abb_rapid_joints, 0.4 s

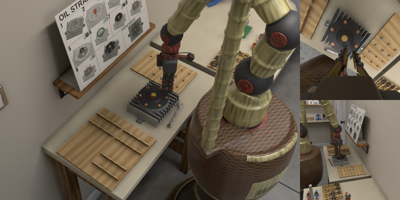R joints -26 -12 50 119 1 23 -40, 322 146 104, 0 1 -100, 90 -43 0, 16. Torso joints 262. Camera -601 755 1329, 56 -32 -77, -47 -88 3
MoveAbsJ [-26.0,-12.3,49.7,119.1,1.0,23.3,-39.7], vmax, fine, tool0;
g_MoveTo 16.2;
Set_torso [262.4];

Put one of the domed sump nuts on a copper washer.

MoveAbsJ [-16.3,-3.2,48.7,108.9,-0.2,25.3,-21.9], vmax, fine, tool0;
g_MoveTo 19.6;
